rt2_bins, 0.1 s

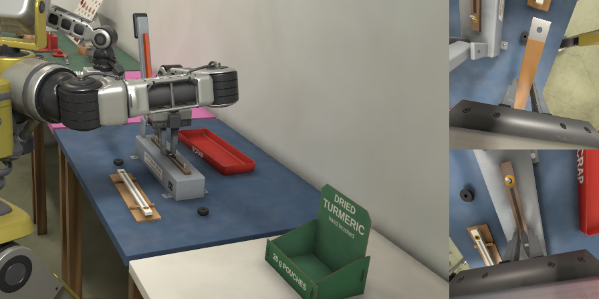R 448 -106 74, 0 0 -100, 88 -47 0, 17. L 426 129 141, 0 0 -100, -88 48 1, 26. Base. Camera -693 -1089 640, 77 54 -35, 59 -80 8

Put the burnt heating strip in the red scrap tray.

0 128 128 129 128 128 128 228 128 128 128 128 128 128 205 128 128 128
